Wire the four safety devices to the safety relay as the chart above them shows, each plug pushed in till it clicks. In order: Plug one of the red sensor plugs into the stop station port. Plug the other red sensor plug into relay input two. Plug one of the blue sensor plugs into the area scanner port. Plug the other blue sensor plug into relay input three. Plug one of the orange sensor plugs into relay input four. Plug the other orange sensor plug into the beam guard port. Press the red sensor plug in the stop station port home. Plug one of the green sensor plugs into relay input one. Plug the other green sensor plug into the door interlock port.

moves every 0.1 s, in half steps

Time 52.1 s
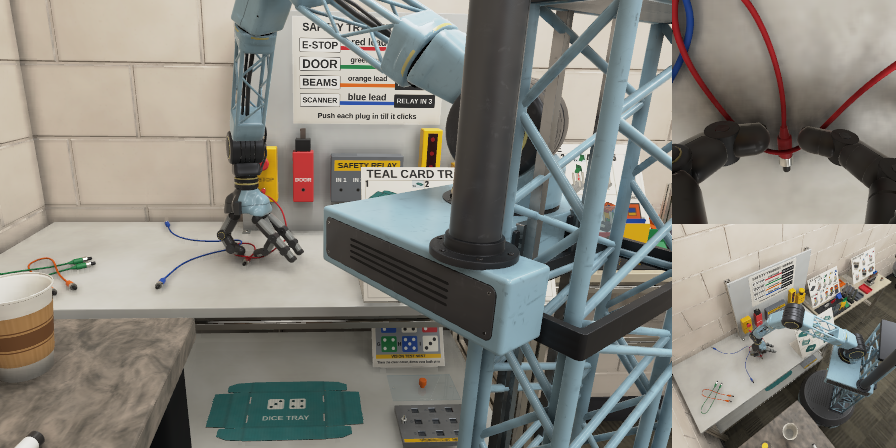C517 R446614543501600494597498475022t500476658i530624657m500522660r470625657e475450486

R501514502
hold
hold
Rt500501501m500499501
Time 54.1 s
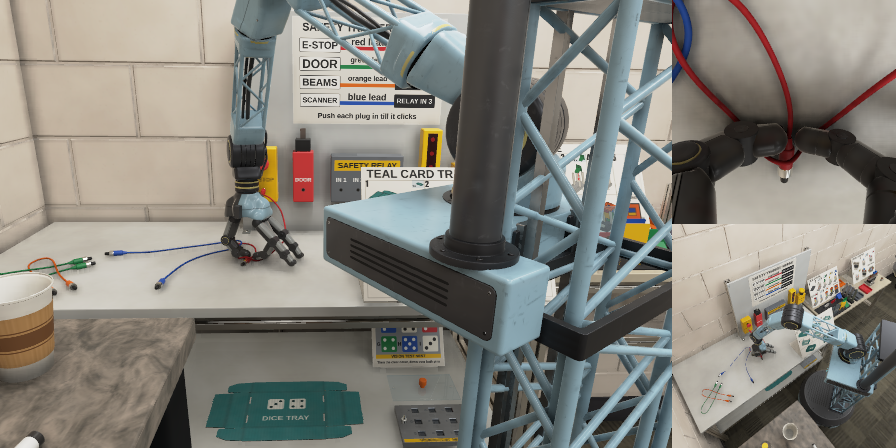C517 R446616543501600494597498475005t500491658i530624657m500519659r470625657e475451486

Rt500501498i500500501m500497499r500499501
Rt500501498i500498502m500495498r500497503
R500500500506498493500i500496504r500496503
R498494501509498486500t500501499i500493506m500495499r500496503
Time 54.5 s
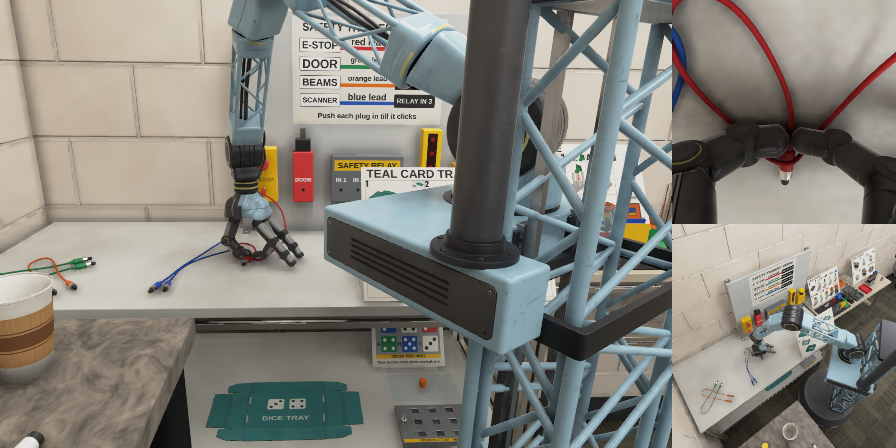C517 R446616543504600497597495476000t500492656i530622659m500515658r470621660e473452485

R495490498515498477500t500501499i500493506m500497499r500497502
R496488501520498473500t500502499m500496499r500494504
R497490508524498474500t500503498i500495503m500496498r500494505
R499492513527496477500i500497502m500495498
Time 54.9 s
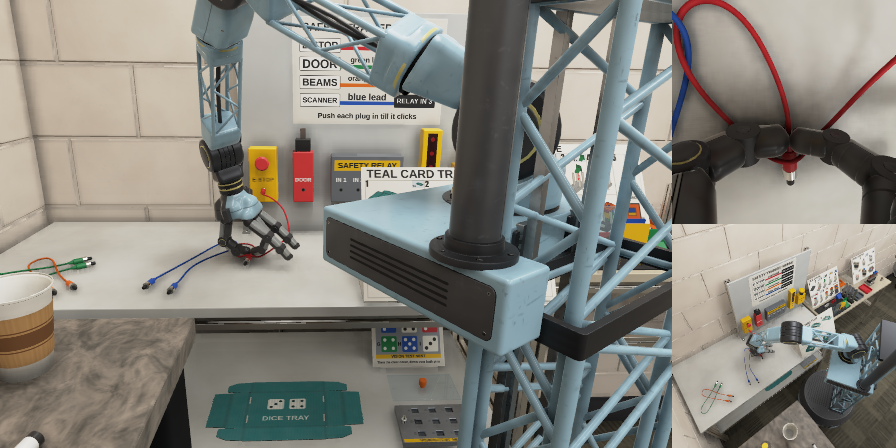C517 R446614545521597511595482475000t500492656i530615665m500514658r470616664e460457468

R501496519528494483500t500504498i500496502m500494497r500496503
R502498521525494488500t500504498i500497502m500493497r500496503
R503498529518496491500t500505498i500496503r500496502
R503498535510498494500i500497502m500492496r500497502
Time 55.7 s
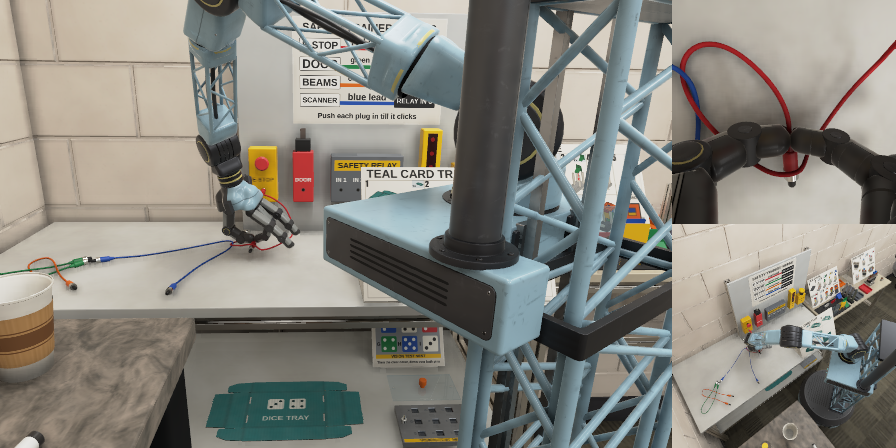C517 R447608555524595520595481476000t500493657i530610668m500515659r470611668e457459464

R502446493472506517500t500502499i500505497m500497499r500505497
R502448493473504519500e575440565
R502458495478502515500m500496498r500501499e564454555
R503470497483502511500t500503499i500499500m500495498e545472538
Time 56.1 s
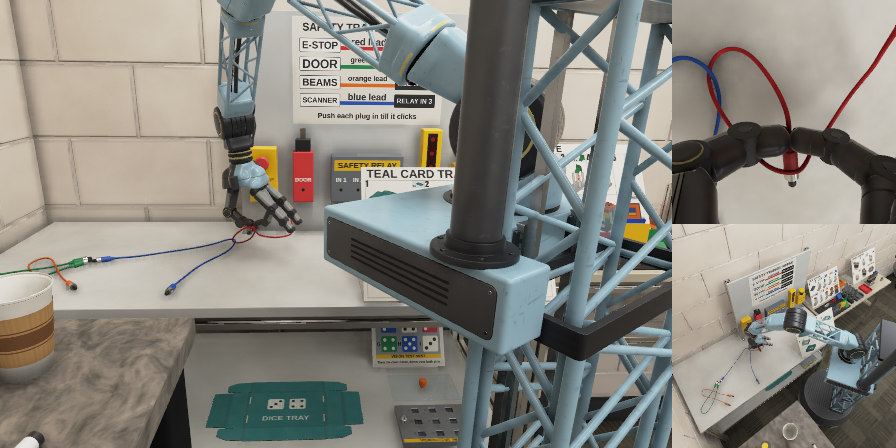C517 R447597553512599501596488476000t500493657i530615665m500515659r470615665e471447476

R499486496t500504498i500499501m500494497
Ri500498501m500493497r500498501
R500500500498500501500t500505497i500498502m500492496
R502500499i500497502r500497502
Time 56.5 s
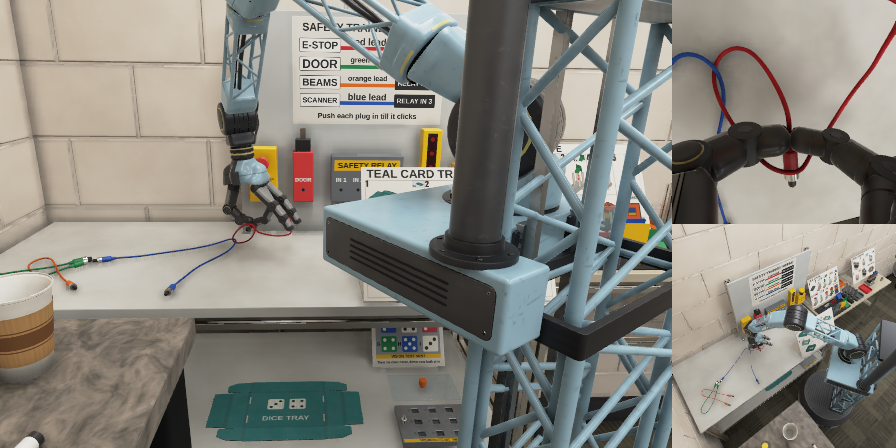C517 R447596553510599498596489475000t500493657i530613666m500514659r470613666e474446478

R502500499498500501500m500491495r500497502
Rt500506497i500497502m500490495r500497502
Rt500507496m500489494r500497502
Ri500497502r500497502
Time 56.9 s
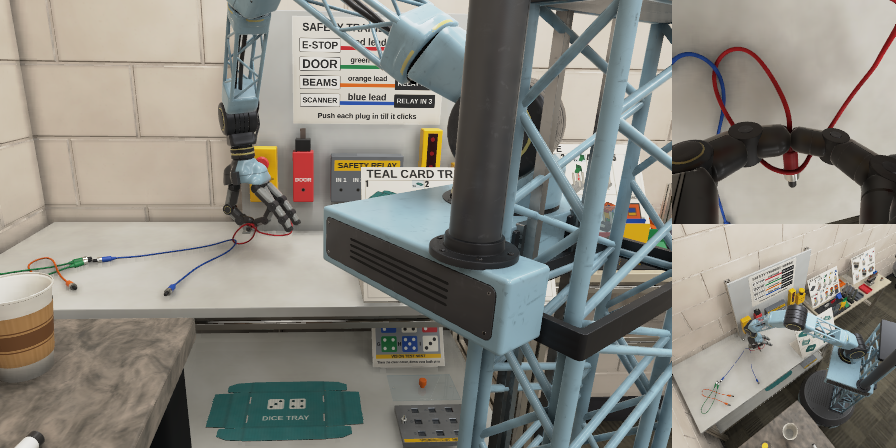C517 R447596553510599497596490475000t500494657i530610668m500514659r470610668e474446479

R500498500t500508495i500497502m500487493r500497502
R502494499510498498500i500497502r500497502
R505488496524494495500i500497502m500486493r500497502
R505484492533492491500t500509494m500485492r500497502e473480425
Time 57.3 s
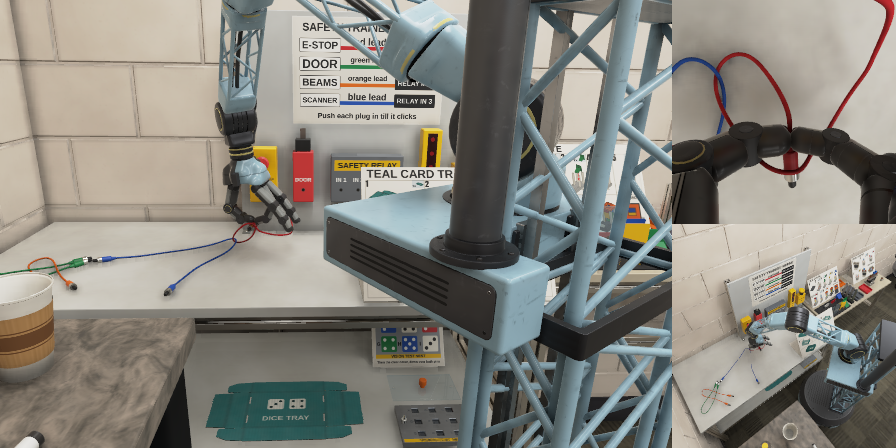C517 R448595553512599508597490477000t500494657i530606670m500514659r470606670e472444474

R506482493537490490500i500497501m500484491e467484414
R507484495538490492500t500510494i500497501r500497501
R508484493538490492500t500510493i500497501m500483490r500497501
R507484491538492492500t500510494m500484491r500498501
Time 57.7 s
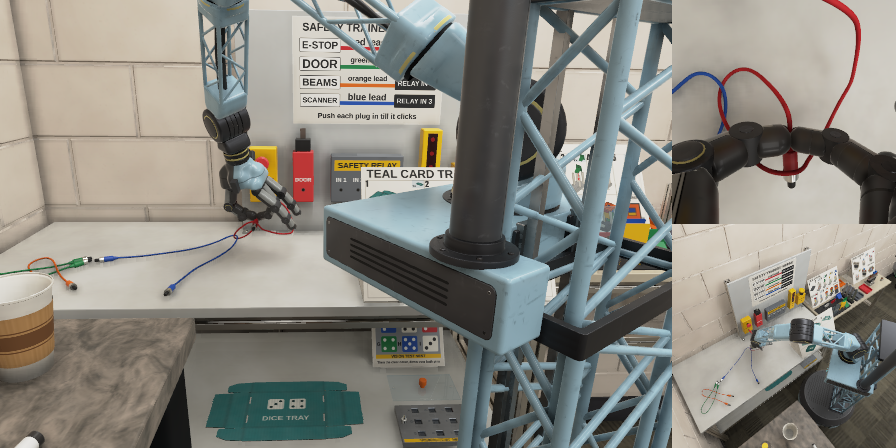C517 R449591552516592535598490482000t500494657i530603672m500514660r470603672e465442455

R506486493536492493500t500508495m500487493
R507486495536490493500t500506496i500502499m500490495r500502499
R507488495538490492500t500507496i500504498m500489494r500503498
R506490493538492494500
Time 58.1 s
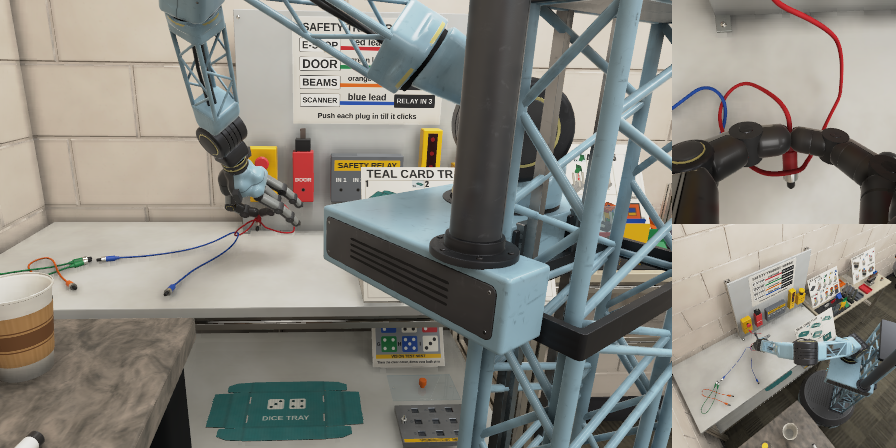C517 R451588552517580558598490486000t500494658i530605671m500514660r470604671e454450432

R506492493538492494500t500508495m500487493r500503499
R507492497536492494500r500501500
R507494497533492496500t500509494m500486492
R507496495531492497500i500499501m500485492r500498501
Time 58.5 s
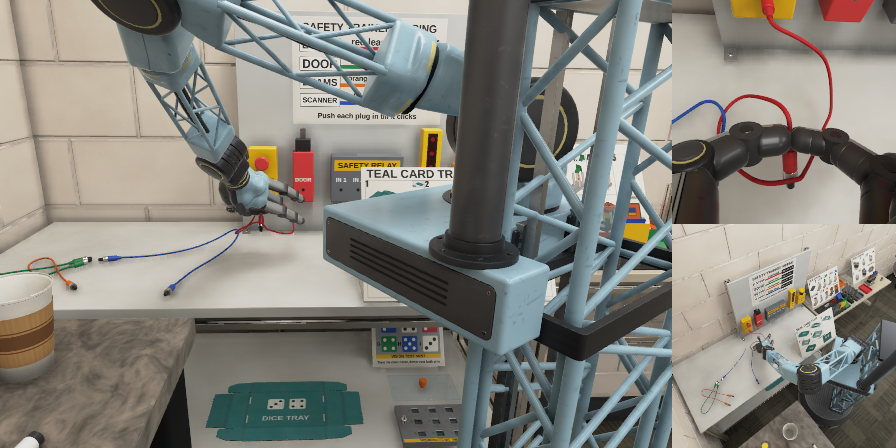C517 R452586551514563576599490490000t500494658i530606670m500514660r470606670e444469408

R505496496531494497500m500484491r500498501
R505496496531494497500t500510493i500498502r500498501
R506496498529494497500i500497501m500483490r500498501
R508496499529494497500t500511493i500497502m500482490r500497501
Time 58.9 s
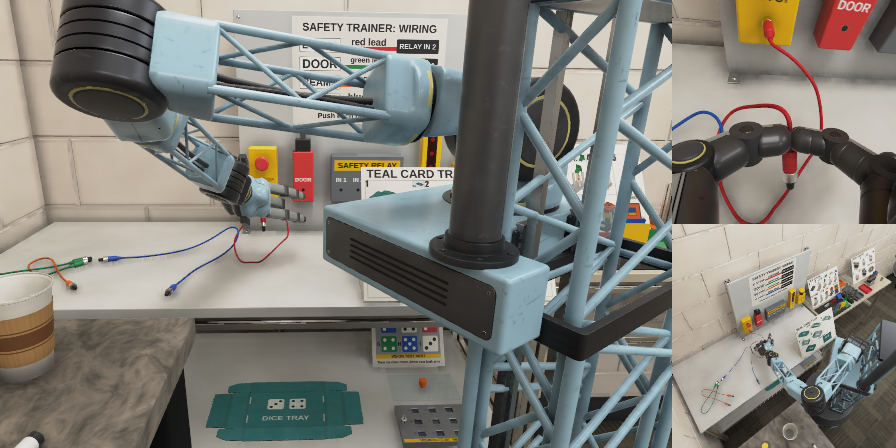C517 R453585551512546588599490492000t500494658i530603672m500514660r470604672e440495390

R508498499529492497500t500511492m500482489r500497502
R506500498527492498500t500512492i500498501m500481489r500497502e515636434
R506498498525494499500t500511493m500482490
R506498498521496498500t500509494i500499500m500486492r500499500
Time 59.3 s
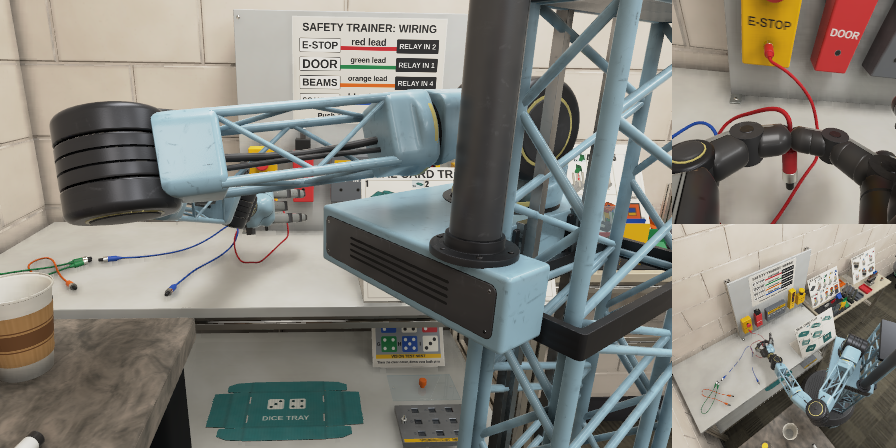C517 R454584551507528596599490496000t500494658i530601673m500514660r470601674e443522376

Rt500506496i500503498m500489495r500503498
Rt500504497i500506497m500493496r500506496
Ri500508496r500508495
Rt500505497i500507496m500492496r500507496
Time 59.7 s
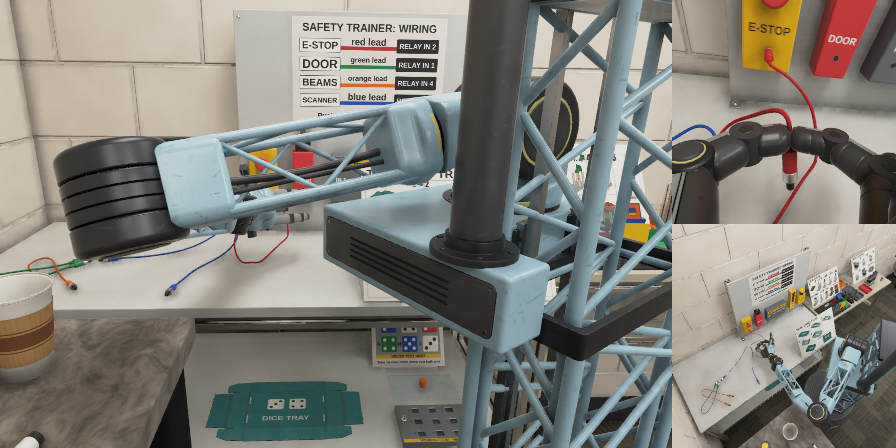C517 R454584551507526596599489496000t500494658i530608670m500514660r470607670e445531373

Rt500506496m500491495r500505497
Rm500490495
R501498502496500500500t500507496r500501500
R501494502487502501500t500507495m500489494
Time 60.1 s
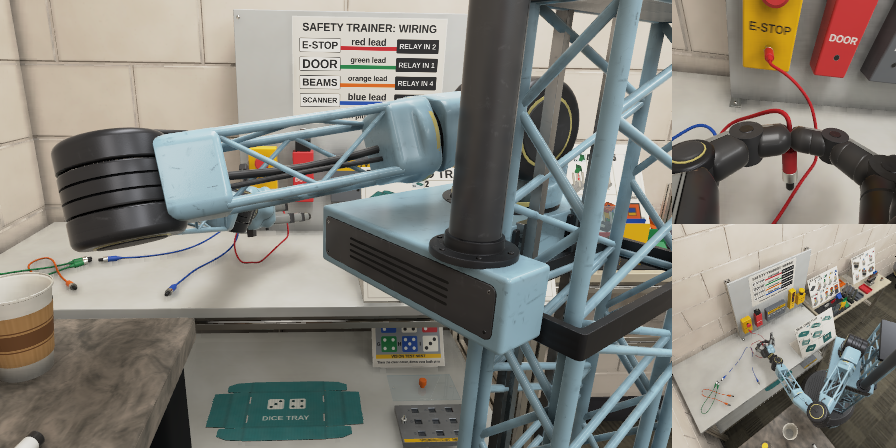C517 R454584551507528596599489496000t500494658i530610668m500514660r470611668e445528374

R501492502481504501500i500499501m500488494r500499501
R500492500477504502500t500508495i500498501m500487493r500498501
R500490500477504502500t500508494r500497501
R501490502477504501500t500509494i500497501m500486492r500497501
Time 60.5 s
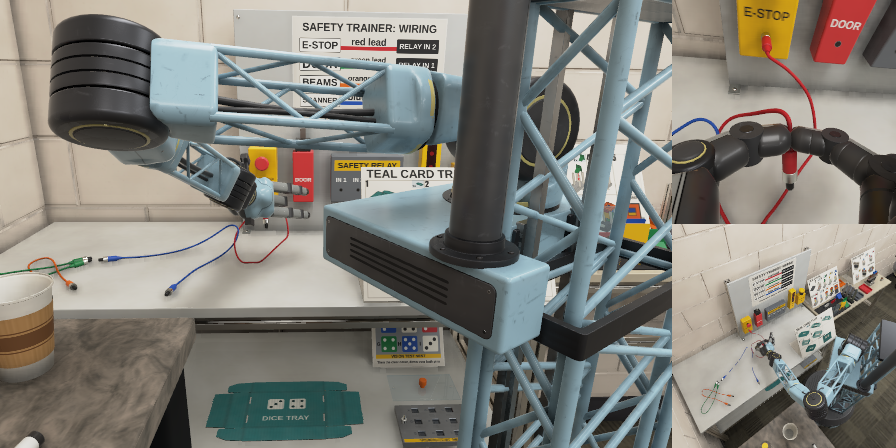C517 R454582551510542590599489494000t500494658i530608669m500514660r470608669e441503384

R498490501475504501500i500498501m500485492r500498501
R498490501475504503500t500510493i500498501m500485491r500498502
R501488502475504503500i500498502m500484491r500498502
R501490502473504502500t500508494m500486492
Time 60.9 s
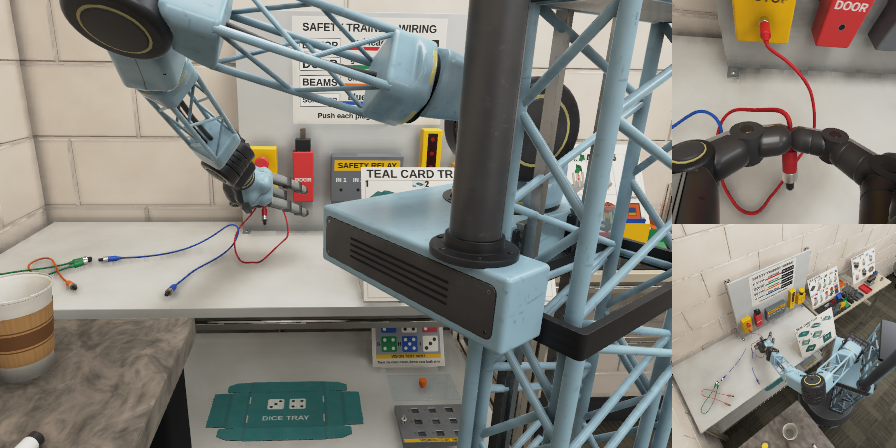C517 R454581550512558581599490493000t500494658i530606671m500514660r470606671e443477397

R499488503471504503500t500506496i500500501m500490495r500499500
R499488503471504503500t500504497i500503498m500494497r500503498e540394581
R499486503468504502500t500503498i500506496m500495498r500507496e544406580
R499486503460506503500i500507495m500494497r500508495e551406592
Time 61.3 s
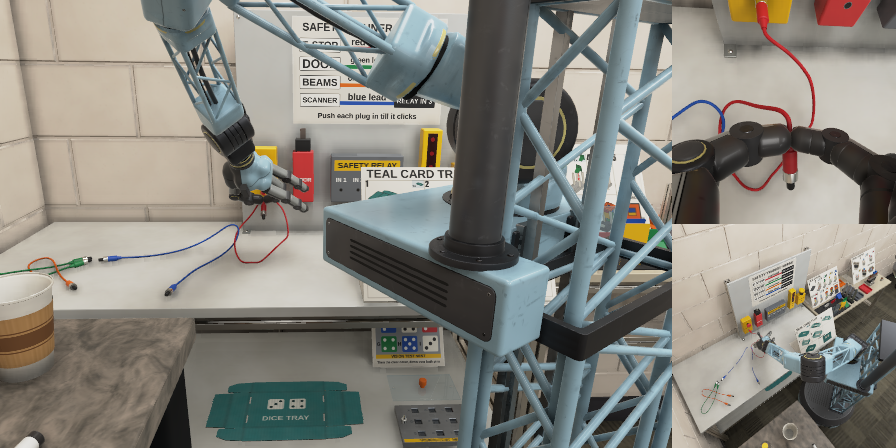C517 R454579550513572568599489492000t500494658i530608670m500514660r470608669e451455414

R500482504455508505500e554412601
R500480506448508505500t500505497m500493496e549432599
R500480504446506506500i500501499m500492496e540456596
R504482505448496505500t500505496m500491495e537468595
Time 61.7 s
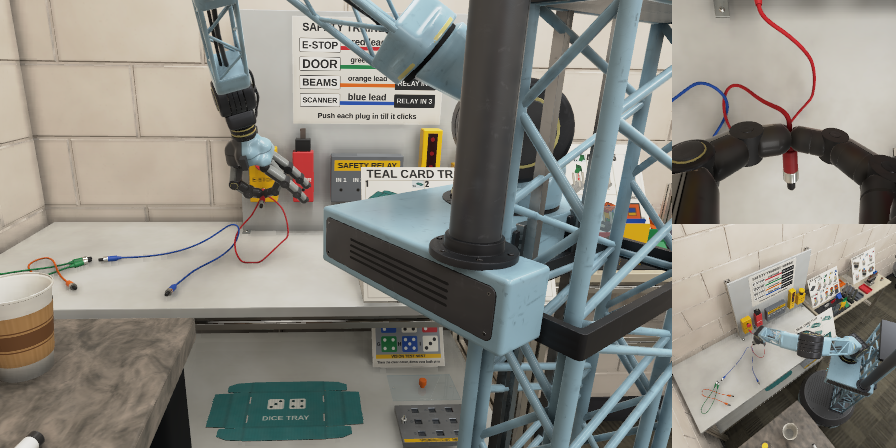C517 R454575550513593534599489491000t500494658i530613666m500514660r470613666e460441433

R516486507452480504500t500506496i500499501r500499501e545466600
R524488508460466503500i500498501m500490495r500498501
R533492509475452501500t500507495i500497502m500489494r500497502
R539496506487444501500r500497502
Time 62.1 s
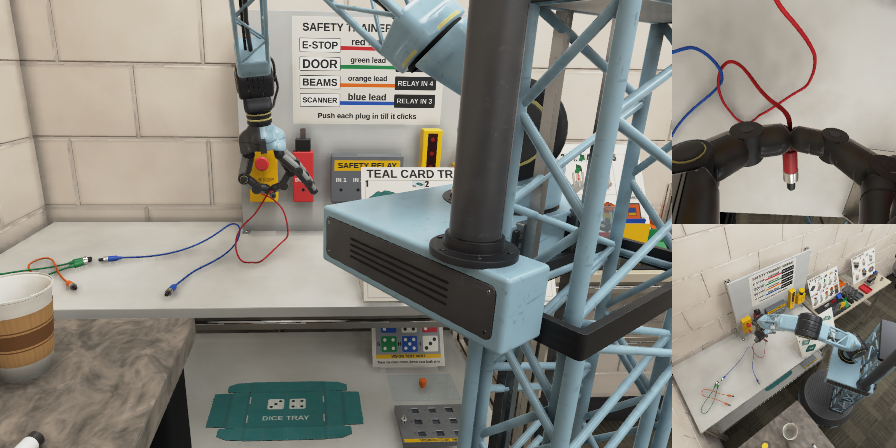C517 R459573552507599514597490522000t500494658i530611667m500514660r470611667e471433451

R540498504494442500500t500508495i500498501m500488493
R541500506496442500500i500498502m500487493r500498502
R540500508497442497500t500508494i500497502m500486492r500497502
R539498506497442497500t500509494m500485492
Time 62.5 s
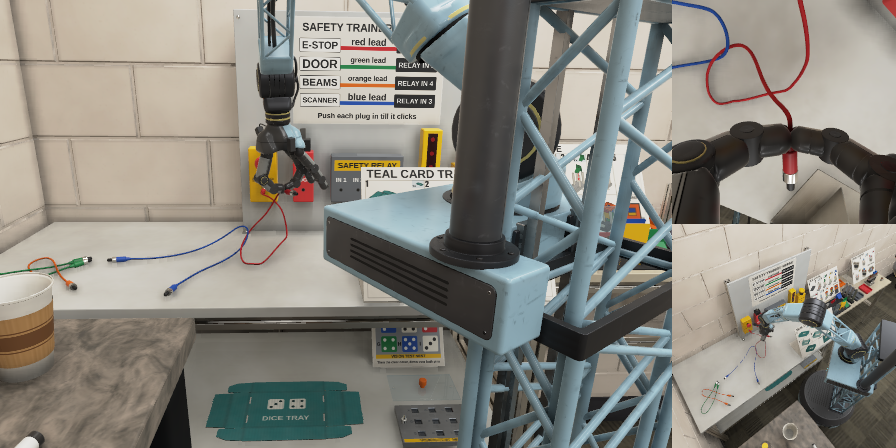C517 R468573553502599513577490563000t500494658i530608669m500514660r470608669e484425461

R538498504495442498500m500485491
R539498506497442497500t500510493i500498501m500484491r500498501
R538498509497444497500i500497501m500483490r500497501
R537498507497444497500
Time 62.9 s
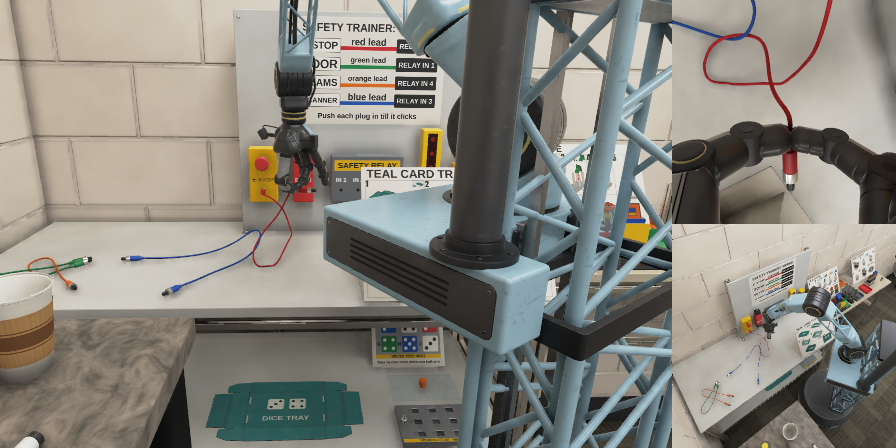C517 R475573554500599511548491587000t500494658i530606671m500514660r470606671e495420469

R539498506497442497500t500509494i500498501m500485492r500498501
R539498506499442496500t500507495i500501500m500489494r500501500
R537498507499442496500t500504497i500504498m500493496r500504498
R536498505499444496500t500503498i500506496m500495498r500506496
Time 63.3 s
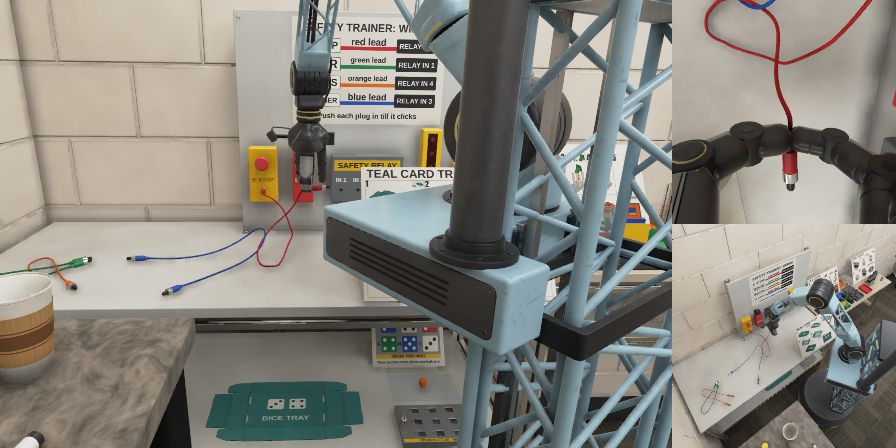C517 R484572556498600508500492600000t500494658i530606670m500514660r470606670e506416475

R539500506499444496500i500507495m500494497r500507495
R539500506499444496500
R537498507500442496500t500505497i500504498m500493496r500504498
R537498507500442496500
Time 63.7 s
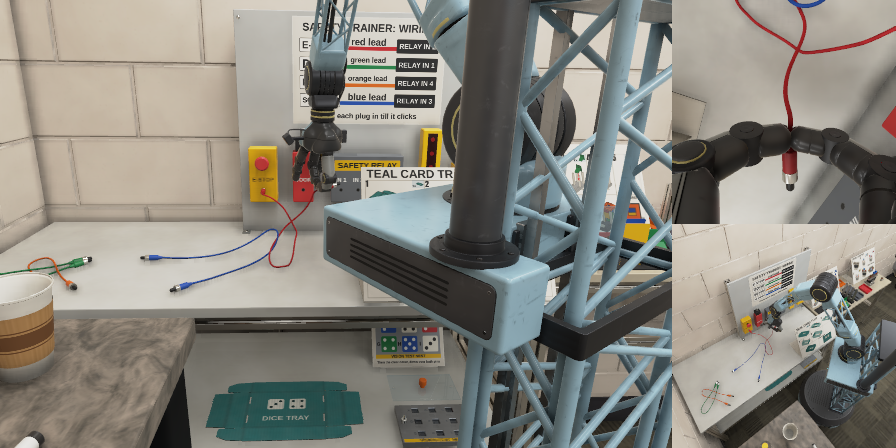C517 R492572557498600507457492590000t500494658i530613666m500514660r470613666e516414480

R539498506500444496500t500506496m500491495
R540500508501444497500i500498501r500498501
R541504512501442497500m500490494
R544510519503442497500t500507495i500497502m500489494r500498501
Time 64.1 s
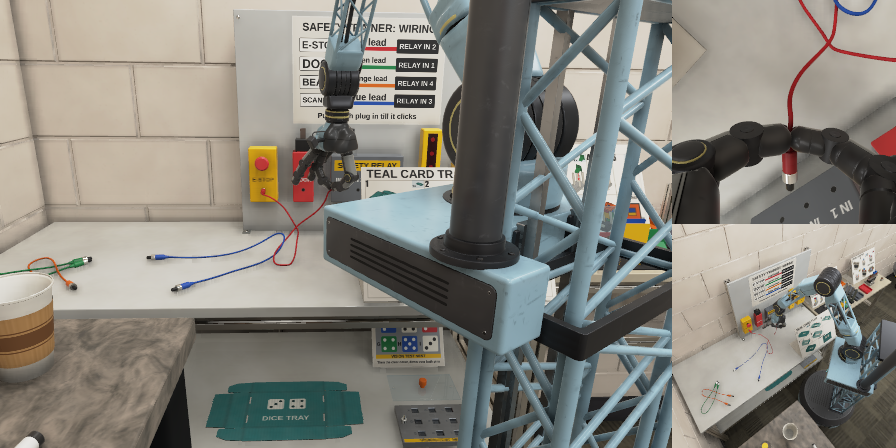C517 R501573559497600507422493563000t500494658i530611667m500514660r470611667e526413484

R547518527503442497500m500488494r500498501
R550522534501444497500
R550528541499446498500t500508494i500497502m500487492r500497502
R549532543499450498500
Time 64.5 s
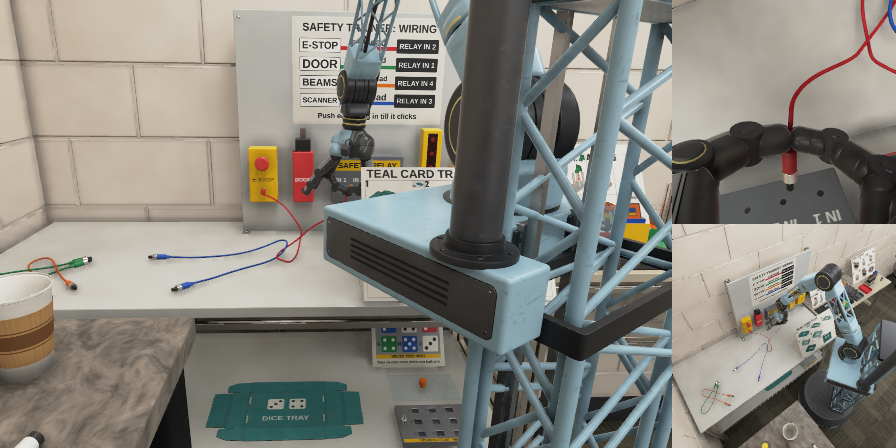C517 R511578567496600506403494525000t500494658i530609668m500514660r470609668e536416494

R548532546500454500500t500509494i500497502m500485492r500497502
R544530541502458499500e540528542
R537524535502466499500t500510493i500497502m500484491r500497502
R525516525500476500500
